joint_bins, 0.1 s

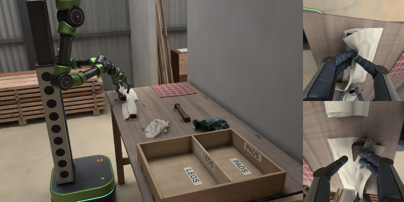R joints -35 -25 124 -33 -57 -133, 375 -88 53, 21 5 -98, -98 5 -21, 25, tips 0 -22 146, 12 20 146, -12 21 147. L joints -36 -28 125 -32 -50 -133, 370 77 54, 26 -11 -96, 97 -1 26, 0, tips 0 9 143, 12 -4 145, -12 -3 146. Torso joints 704. Base. Camera 104 -1969 685, 23 91 -35, 97 -26 -4

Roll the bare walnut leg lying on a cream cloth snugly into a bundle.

129 129 128 129 128 127 52 128 128 128 128 129 128 128 128 128 128 128 128 128 128 128 0 128 128 128 128 128 128 128 128 128 128 128 128 128
